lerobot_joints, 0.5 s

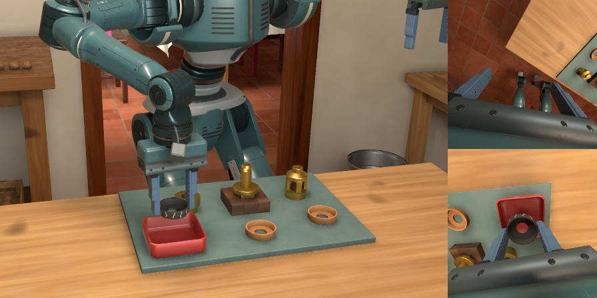R joints 98 62 -111 79 -83 77 -153, 500 -437 89, 1 0 -100, -21 -98 0, 53. L joints 121 36 -106 80 -67 97 -138, 511 210 312, 0 0 -100, 0 -100 0, 110. Torso joints 372. Base. Camera 1346 -964 605, -74 56 -38, 59 81 3
{"right_j1.pos": 98.0, "right_j2.pos": 62.2, "right_j3.pos": -111.0, "right_j4.pos": 78.7, "right_j5.pos": -83.4, "right_j6.pos": 76.8, "right_j7.pos": -152.5, "right_grip.pos": 48, "left_j1.pos": 120.6, "left_j2.pos": 36.0, "left_j3.pos": -105.9, "left_j4.pos": 80.1, "left_j5.pos": -66.5, "left_j6.pos": 96.9, "left_j7.pos": -137.9, "left_grip.pos": 100, "t1.pos": 371.8, "forward.pos": 0.0, "left.pos": 0.0, "turn_left.pos": 0.0}

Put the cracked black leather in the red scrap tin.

{"right_j1.pos": 96.5, "right_j2.pos": 61.6, "right_j3.pos": -112.9, "right_j4.pos": 78.5, "right_j5.pos": -83.3, "right_j6.pos": 73.3, "right_j7.pos": -152.3, "right_grip.pos": 46, "left_j1.pos": 120.7, "left_j2.pos": 35.9, "left_j3.pos": -105.9, "left_j4.pos": 79.9, "left_j5.pos": -66.4, "left_j6.pos": 97.1, "left_j7.pos": -138.0, "left_grip.pos": 100, "t1.pos": 370.0, "forward.pos": 0.0, "left.pos": 0.0, "turn_left.pos": 0.0}
